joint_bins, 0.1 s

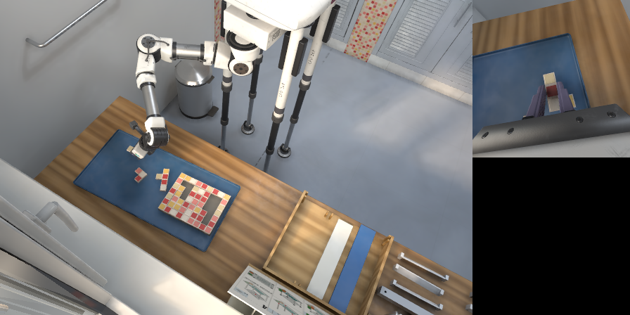R joints 58 97 -104 111 -116 99 132, 727 -166 47, 12 -59 -80, -98 -20 0, 23. Torso joints 565. Base. Camera 1126 572 1263, -44 -28 -85, -60 80 5

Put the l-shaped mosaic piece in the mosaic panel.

125 131 129 138 124 125 121 38 128 128 128 128
